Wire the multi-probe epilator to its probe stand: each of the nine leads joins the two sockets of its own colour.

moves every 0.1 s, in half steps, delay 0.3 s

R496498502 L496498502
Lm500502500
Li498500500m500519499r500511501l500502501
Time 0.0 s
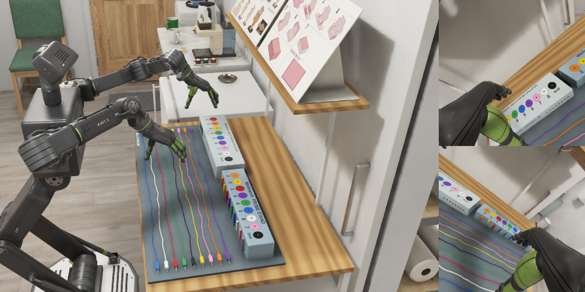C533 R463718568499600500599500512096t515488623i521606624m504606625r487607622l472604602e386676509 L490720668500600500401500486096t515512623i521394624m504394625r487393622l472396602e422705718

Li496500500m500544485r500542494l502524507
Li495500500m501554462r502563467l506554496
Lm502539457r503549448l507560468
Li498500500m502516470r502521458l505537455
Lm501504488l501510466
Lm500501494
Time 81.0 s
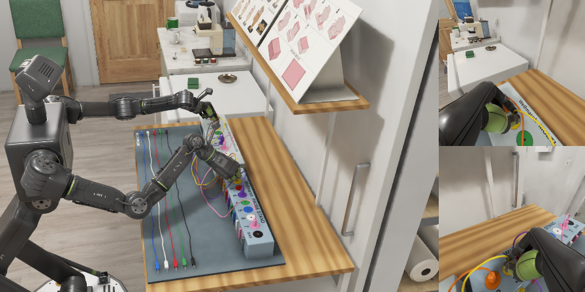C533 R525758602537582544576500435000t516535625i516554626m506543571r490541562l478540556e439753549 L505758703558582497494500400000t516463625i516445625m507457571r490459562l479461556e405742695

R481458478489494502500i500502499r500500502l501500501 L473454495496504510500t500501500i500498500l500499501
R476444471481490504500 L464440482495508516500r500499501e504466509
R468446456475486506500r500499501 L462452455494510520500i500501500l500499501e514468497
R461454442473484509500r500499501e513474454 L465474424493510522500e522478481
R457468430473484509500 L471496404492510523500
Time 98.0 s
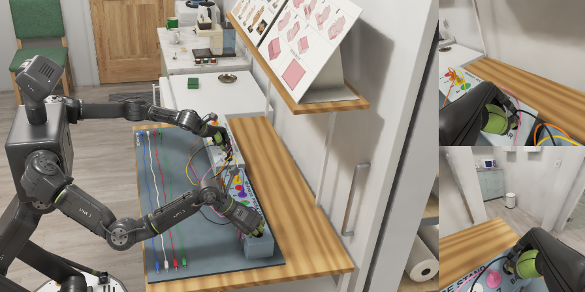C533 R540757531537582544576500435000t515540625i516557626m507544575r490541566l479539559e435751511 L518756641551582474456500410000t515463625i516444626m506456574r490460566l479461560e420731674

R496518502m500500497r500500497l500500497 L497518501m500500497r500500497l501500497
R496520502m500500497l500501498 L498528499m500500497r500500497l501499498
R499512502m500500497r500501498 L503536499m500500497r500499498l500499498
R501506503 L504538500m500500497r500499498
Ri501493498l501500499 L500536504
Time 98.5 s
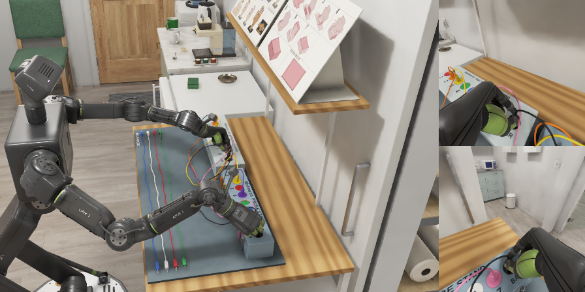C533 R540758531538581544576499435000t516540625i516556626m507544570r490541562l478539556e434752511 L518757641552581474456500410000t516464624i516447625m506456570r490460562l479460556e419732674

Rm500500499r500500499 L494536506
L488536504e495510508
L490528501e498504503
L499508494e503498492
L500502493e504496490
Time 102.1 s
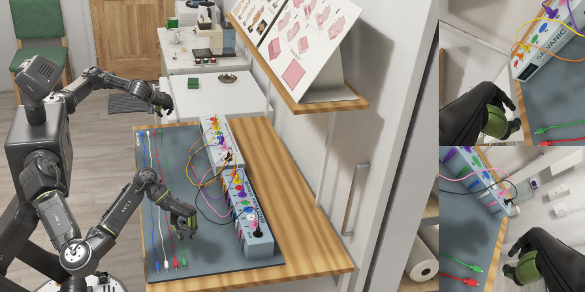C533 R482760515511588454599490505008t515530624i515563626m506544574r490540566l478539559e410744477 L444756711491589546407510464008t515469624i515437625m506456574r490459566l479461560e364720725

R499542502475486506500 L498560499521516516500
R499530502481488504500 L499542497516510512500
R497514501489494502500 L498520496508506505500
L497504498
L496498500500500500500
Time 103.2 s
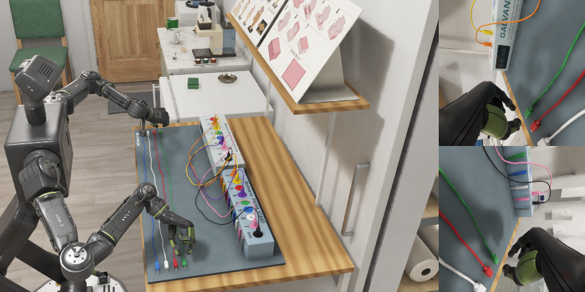C533 R481774516514574434598500522008t515530624i515563626m506544574r490540566l478539559e409748478 L440773716486574565402500479008t515469624i515437625m506456574r490459566l479461560e363724725

hold
hold
R497514501488500497500 L498514499514500504500
R496530502473500495500 L498530496527500505500
R498536503468500494500 L499536494530502505500
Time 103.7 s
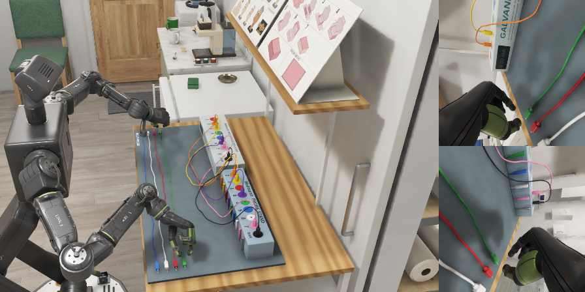C533 R481774515514574435598500521008t515530624i515563626m506544574r490540566l478539559e409747478 L440773716486574565402500479008t515469624i515437625m506456574r490459566l479461560e363724725

R501532503475500494500 L499532497526502504500
R502520504486500496500 L503520499515502502500
R506508502494500498500 L506508502506500502500
R504506500 L504508500
R500512500t500501500 L500512500
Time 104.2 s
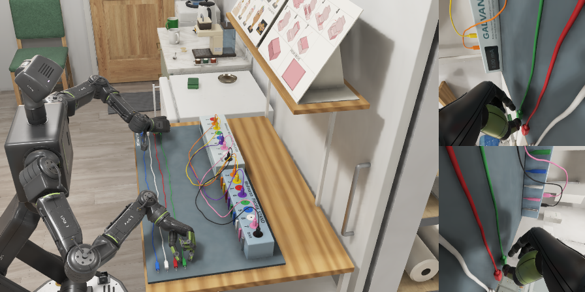C533 R482781515517558421598500521008t515530624i515563626m506544574r490540566l478539559e411753482 L441780716484558579402500480008t515469624i515437625m506456574r490459566l479461560e370729722

R498510499 L498508499
L498504499
Lt500499500
hold
Rt501505500i501495500 Lt501495500i501504500
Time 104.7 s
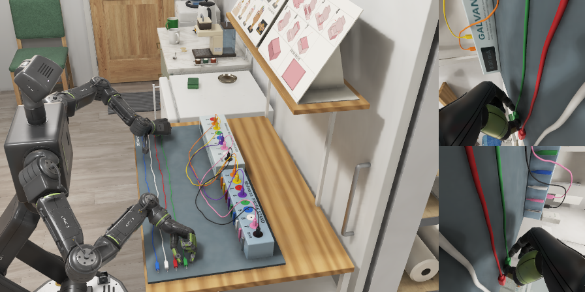C533 R483783515518557420598500522007t515531624i515563625m506544574r490540566l478539559e411754484 L441782716483557580402500480008t515470624i515437625m506456574r490459566l479461560e372730721

L498502499
R498500499t501505500i501494500 Li501505500
Rt500505500i501492500 L496502500t500495500i501506500
Rt500505500i501492499 Li501507500
Rt501506498i502491497 Lt500499500i501508499
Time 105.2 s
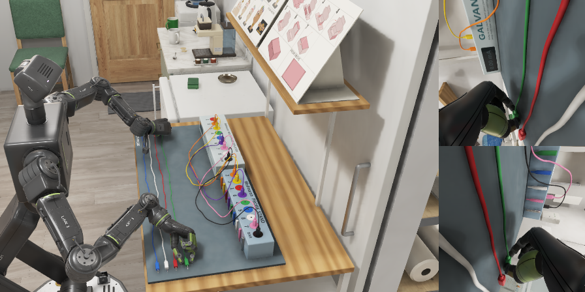C533 R483783516518557420598500522003t515534625i515561626m506544574r490540566l478539559e411754484 L442782716484557580402500480004t515467624i515439626m506456574r490459566l479461560e372731721

R495498497t502516494i503481492m500500497r500500498l501501498 L496500500t501491497i502513496m500500499r500500499l500500499
R495488497504502500500t503525489i505472487r500500497 L494490501497498498500t502480492i504523490m500500497r500500497l500500497
R497472498508504498500t503528487i506470485m500500497l501500497 L494476501493494493500t504472487i506530484
R498450499517508496500t502521492i504478491m500500497r500500497l500500498 L497456501487488487500t503475489i504525488m500500497r500500497l501499497
R498434499525510494500t502512496i502485495m500500497r500500497l500500498 L499442502483484482500t503484494i502516493m500500497r500500497l501499497
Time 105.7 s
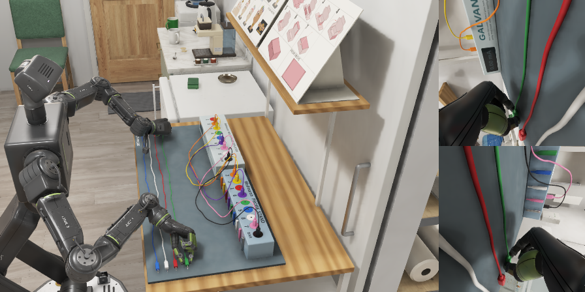C533 R483782515517558420598500521000t515536624i516557626m506544572r490541564l479540558e411754483 L442781716483558580402501479000t515464624i516443626m506456573r490459564l479461558e372730722

R505428503529512492500m500500497r500500497l500500498e513478499 L502434501481482478500t502488496i501513495m500500497e489474507
R512428510529514492500m500500497r500500497l501501498e523482508 L506432499480480475500m500500497r500500497l500500498
R522434521530514493500m500500497l500501498 L519438496480480475500m500500497l500500498
R532444532530514493500m500500497r500501497l500501498 L531446489479480477500t503488496m500500497r500499497l500500498
R539450536530514493500 L539450487479480477500
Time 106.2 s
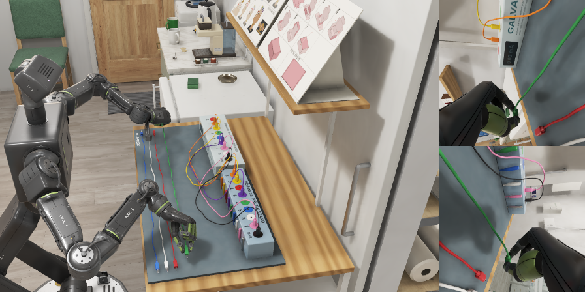C533 R483768516514571432599492512000t515536624i516558626m506544568r490540560l479540555e412750482 L442769716484571569407512466000t515464624i516442626m506456568r490459560l479460554e369726723

R540452537529514492500t502514495m500500497l500501498 L543452485480482475500m500500497l500499499
R541454540530514490500m500501498r499501499 L542456482480480475500
R540458542530514490500 L543458480480480475500m500499498r500499499l500499499
R540460542530514490500 L545460481480482475500
R540464542529512492500i502486494r500501499 L545462481480482475500e538492481
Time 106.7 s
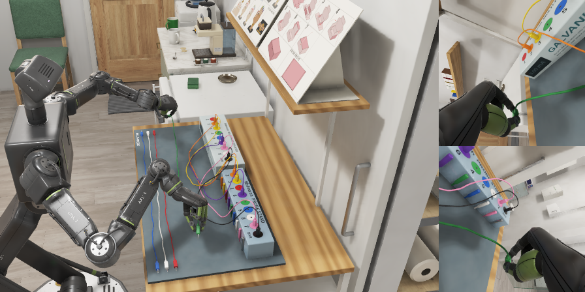C533 R493755526511587452599485495000t515536624i516558626m506544564r491541557l478541552e423750492 L452756712491585551419523447000t516464624i516442626m507456564r490459557l478459552e374723721

R540466545530512493500 L546464480480480475500e539492480
R541470547531514491500 L547468478480480475500e540492478
R539476551530514490500 L550474477480480475500
R538482552529514492500 L550476477480482475500
R537488554529514492500 L549480474478482474500
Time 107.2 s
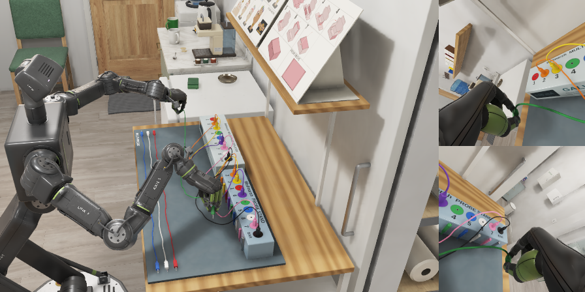C533 R506745541514597480595481476000t515536624i516558626m506545563r490543556l478542551e435747509 L467746705505595531438527426000t516464624i516442626m507455563r490458556l478459551e387721715

R536496556531514491500 L550486473478480474500
R537500554531514491500 L552492474480480475500
R540502553530514490500 L552496474480480475500
R544504549530514490500 L550502473480482475500
R549504543530512490500 L551506471480482475500
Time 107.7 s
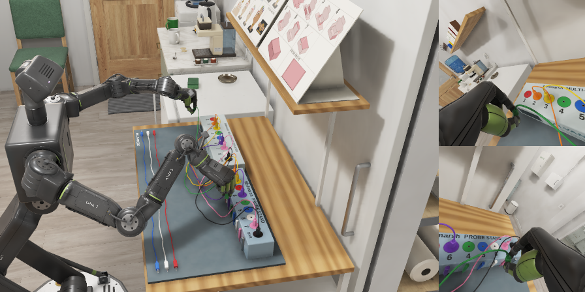C533 R516743555519598503590484460000t515536624i516558626m506545563r490543556l478542551e440747521 L481742699521596516457524413000t516464624i516442626m507455563r490458556l478459551e395722709

R557506529529512492500t502515495i503484495e506488532 L549514474480480475500
R559512516530514493500t502518493i503482493 L546522480478480474500
R543524506531514491500t503520492i504479491 L534532488478480474500
R523536501530514490500t503523491i504476490 L518536497480482475500
R506534499524512492500t503521492i504478491m500500499 L507530500482484479500
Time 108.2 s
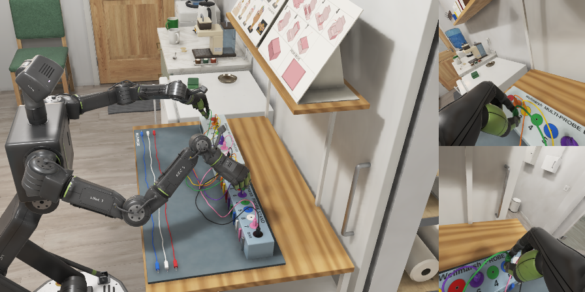C533 R531745568527592527584491446000t515536624i516558626m506545563r490543556l478542551e442746533 L496744692541591503478513403000t516464624i516442626m507455563r490458556l478459551e405726700

R497524498519510493500t502513496i501486495 L502522501486488484500
R495512497512506496500i501486495 L500510500494492491500
hold
Rt503514495 L498498499500500500500
hold
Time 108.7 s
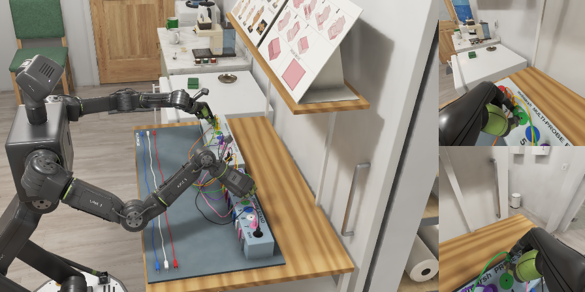C533 R536753569537582544577500436001t515536624i516557626m506545562r490543556l478542551e439754534 L501753691557582497495500400000t516464624i516442626m507455563r490458556l478459551e405734698

hold
hold
hold
R496498500 L496496500
hold
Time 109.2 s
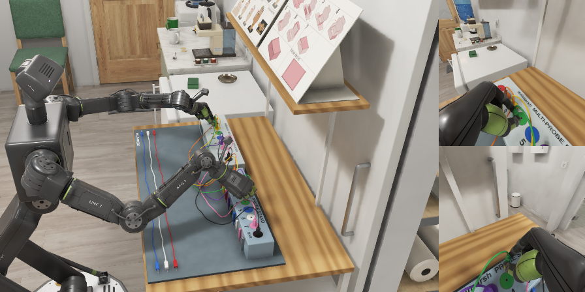C533 R536753569537582544577500436000t516536624i516558626m506545562r490543556l478542551e439754534 L501753691557582497495500400000t516464624i516442626m507455563r490458556l478459551e405734698

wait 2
R490508505 L510508504e506496494
R482516510 L521516508
R479516510 L522516509
R483512508t501513496i503485495 L519512507
R487510506 L511510505
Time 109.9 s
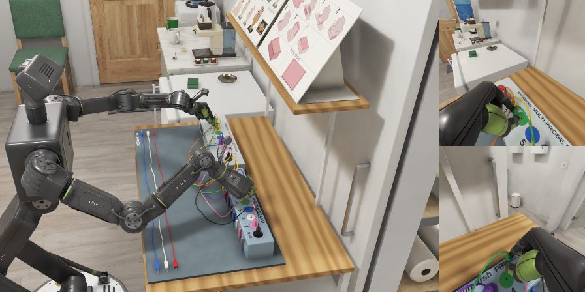C533 R534754569537582544577500436000t516536624i516558626m506545562r490543556l478542551e438756534 L503754692557582497495500400000t516464624i516442626m507455563r490458556l478459551e406734697

R493508503 L503508502t501487496r499499499l500499500
R496510500 L498510499
R497512501 L498512499
R498512499 L498512499
R498512499 L498514499t501486495i503516494
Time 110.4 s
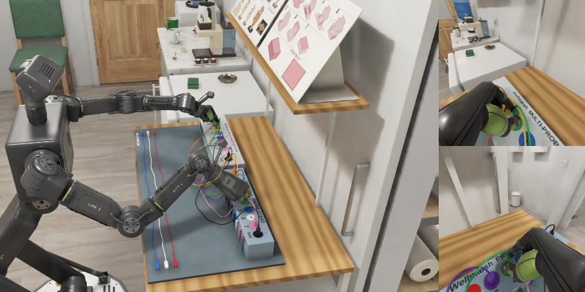C533 R532758571537582544577500436001t515536624i517557626m506545562r490543556l478542551e436759534 L507758693557582497495500400000t515464624i516442626m507455563r490457556l478458551e407735695

R498508499 L498514499t501483494i503518493
Rt501516495i501483494 Lt502480492i504521491
R502504501499500502500t501518494i502481492 Lt501478491i504524490
Rt502521492i504478490 Lt502475490i505526488
Rt503524491i505475489 Lt502473488i505529486
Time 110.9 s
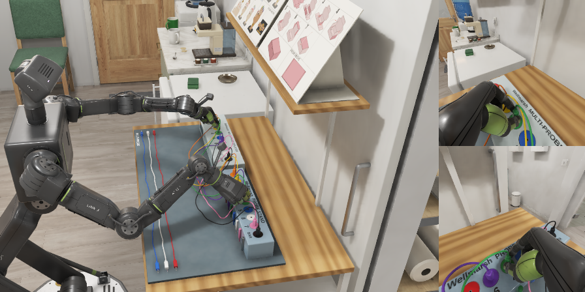C533 R531760571537582544577500436001t515536624i517557626m506545562r490543556l478542551e436760534 L506759693558581497495500400000t516464624i516443626m507455563r490457556l478458551e407736695

Rt503527489i505473487
Rt503530487i506471485 L498508499i505528486
L498498499
Rt503529487 L498492499
L498488499
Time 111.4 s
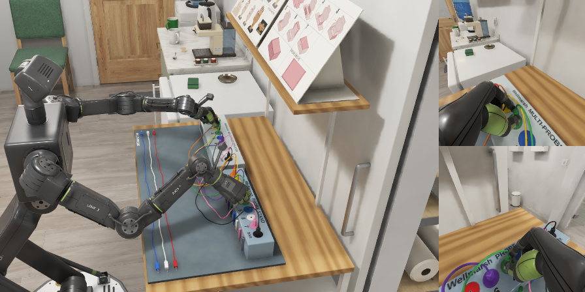C533 R531760571537582544577500436000t515536625i516556626m506545562r490543556l478542551e436760534 L507759693558581497495500400000t516463624i517443626m507455563r490457556l478458551e407736695

L498486499t502478492i504523490
Lt502486495i503515494l500500499
Lt501488496i502514495
Lt502487496i501515495l501500500
hold
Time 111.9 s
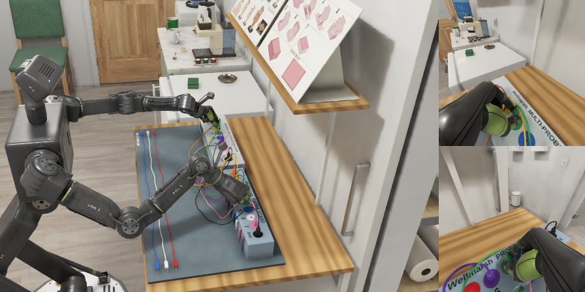C533 R532760571537582544577500436000t515536624i516556626m506545562r490543556l478542551e436760534 L507758693557582497495500400000t515463624i516443626m507455563r490457556l478458551e407735695

hold
hold
L499500502
L499502502
L498504499
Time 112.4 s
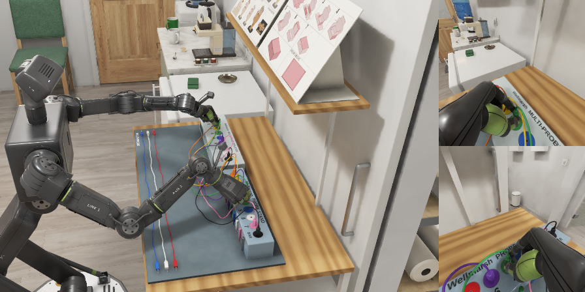C533 R532760571537582544577500436000t515536624i516556626m506545562r490543556l478542551e436760534 L507757693557582497495500400001t514465624i516443626m507455563r490457555l478458551e407735695

L497506498
L498508499
L498508499
L498510499t502483494i503517493
Lt502480493i504520492
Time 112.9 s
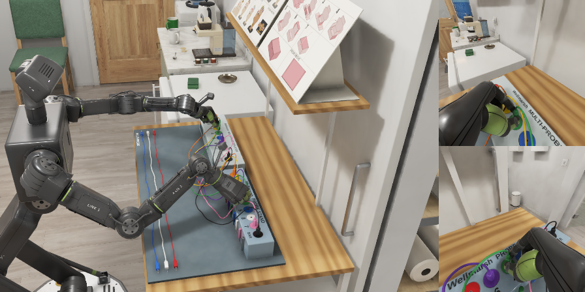C533 R532760571537582544577500436000t515536624i516556626m506545562r490543556l478542551e436760534 L507759694557582497494500400001t515465624i516443626m507455563r490457555l478458551e407735695

Lt502477491i504522490
Lt503475490i500525488
Lt506474489i497525487
Lt509473488i503528485
Lt509472488i504527486
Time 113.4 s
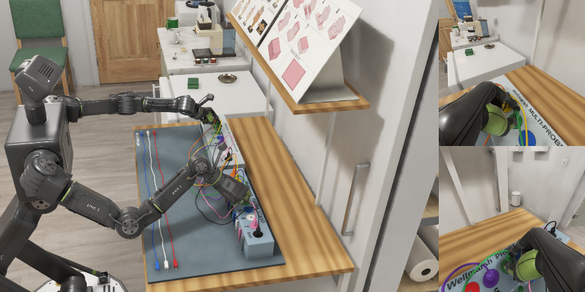C533 R532760571537582544577500436000t515536624i516556626m506545562r490543556l478542551e436760534 L507759693558582497494500400000t509463624i519445626m507455563r490457555l478458551e407736695

hold
L497504498
L498498499
L498490499
L498486499
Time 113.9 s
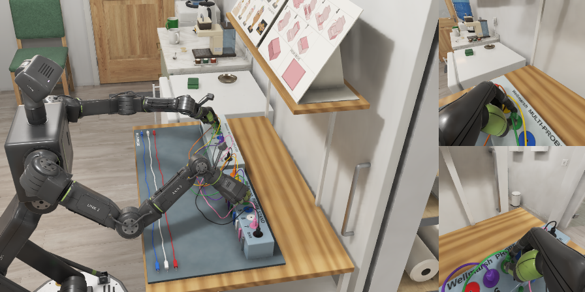C533 R532760571537582544577500436000t515536624i516556626m506545562r490543556l478542551e436760534 L507759693558582497495500400000t508464624i517446625m507455563r490457555l478458551e407736695

L497486498t510479493i502519492
Lt510487496i501512495
Lt509487496
Lt508487496i498513495
hold
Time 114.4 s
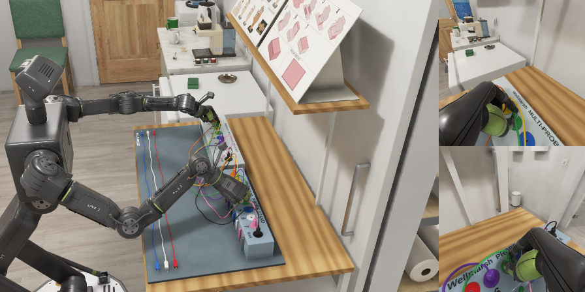C533 R532760571537582544577500436000t515536624i516556626m506545562r490543556l478542551e436760534 L507757693557582497495500400000t507463623i521446626m507455563r490457555l478458551e407735695

hold
hold
R496518500
R496530500
R496526500
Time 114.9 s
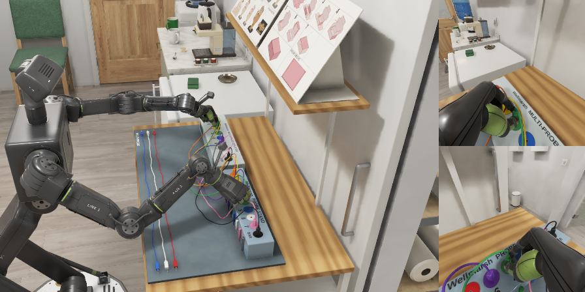C533 R532760571537582544577500436000t515536624i516556626m506545562r490543556l478542551e436760534 L507757693557582497495500400000t511464624i516444626m507455563r490457555l478458551e407735695

L500498500
hold
hold
R499510502i506471486
R499504502t502521491i504478490m500500502r500499502l500499501
